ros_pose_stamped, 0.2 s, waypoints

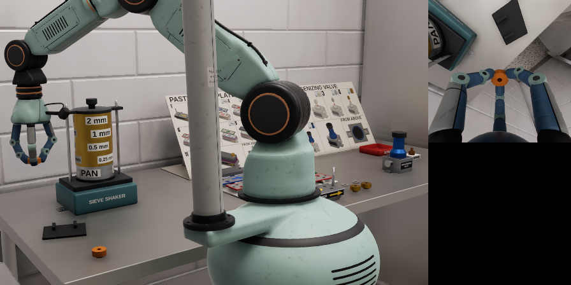R 504 324 170, 0 0 -100, -18 98 0, 22, tips 0 -18 145, 17 11 145, -17 10 145. Base. Camera -766 707 460, 79 -58 -20, -59 -81 0
pose: {position: {x: 0.5037, y: 0.3245, z: 0.1695}, orientation: {x: 0.089, y: -0.996, z: 0.001, w: 0.002}}
gripper: {position: 0.0224}
thumb: {thumb_x: 0.0000, thumb_y: -0.0184, thumb_z: 0.1449}
index: {index_x: 0.0165, index_y: 0.0105, index_z: 0.1450}
middle: {middle_x: -0.0166, middle_y: 0.0103, middle_z: 0.1448}
base: {forward: 0.0000, left: 0.0000, turn_left: 0.000}

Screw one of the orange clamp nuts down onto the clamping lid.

pose: {position: {x: 0.5071, y: 0.3197, z: 0.2188}, orientation: {x: 0.258, y: -0.966, z: 0.001, w: 0.006}}
gripper: {position: 0.0188}
thumb: {thumb_x: 0.0000, thumb_y: 0.0109, thumb_z: 0.1256}
index: {index_x: -0.0175, index_y: -0.0114, index_z: 0.1170}
middle: {middle_x: 0.0166, middle_y: -0.0114, middle_z: 0.1177}
